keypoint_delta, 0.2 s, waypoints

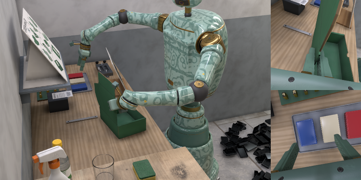R -369 771 1848, -30 95 -10, -33 0 94, 81. L -111 736 1278, -38 54 75, 89 1 45, 8. Base. Camera 917, -1 46 89, 100 2 0

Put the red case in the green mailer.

R485516550488497498493497500 L500500500504500502496500498 B500500500
